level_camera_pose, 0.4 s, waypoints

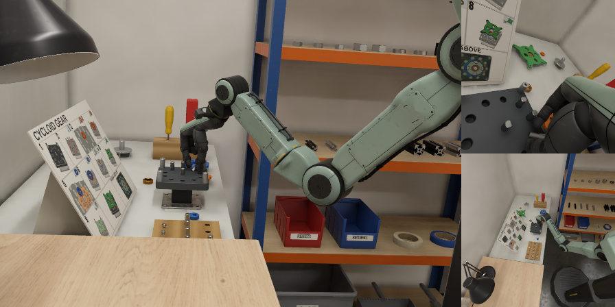R -81 384 1292, 0 100 1, -66 0 75, 10, tips 19 35 148, 21 76 150, 8 53 87, -13 49 79. Base. Camera 487, 2 26 97, 100 -7 0
R480596573500600501434500575010t500500500i500500500m500500500r500500500 B500500500

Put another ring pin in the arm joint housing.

R480592573500600500433500574011t500499500i500501500m500500502
